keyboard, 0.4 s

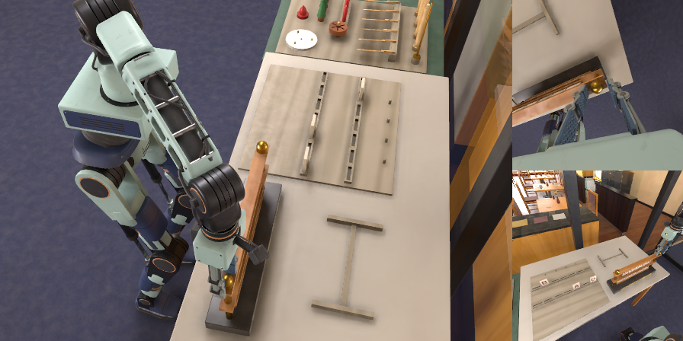R -62 938 497, 0 100 0, -34 0 -94, 44. Base. Camera 1145, 0 77 63, 100 0 0

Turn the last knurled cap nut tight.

> a5 r57 w10
